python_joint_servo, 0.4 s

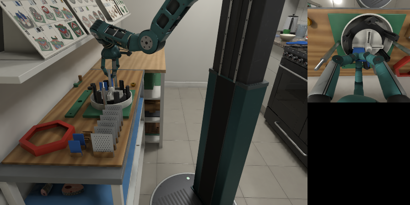R joints 50 29 74 -38 -102 -93, 328 -395 161, 6 0 -100, 82 57 5, 1, tips 0 -7 151, 6 3 152, -11 6 152. Torso joints 836. Base. Camera 525 600 527, -35 -81 -47, -92 40 0
arm.servo_j([0.881, 0.509, 1.291, -0.667, -1.776, -1.630])
arm.gripper.move(0.001)
arm.move_thumb(0.000, -0.007, 0.151)
arm.move_index(0.006, 0.003, 0.152)
arm.move_middle(-0.011, 0.006, 0.152)
torso.move(0.836)
base.move(0.000, 0.000, 0.000)

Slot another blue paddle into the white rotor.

arm.servo_j([0.949, 0.526, 1.277, -0.554, -1.762, -1.681])
arm.gripper.move(0.005)
arm.move_thumb(0.000, 0.007, 0.143)
arm.move_index(-0.012, -0.007, 0.138)
arm.move_middle(0.010, -0.006, 0.139)
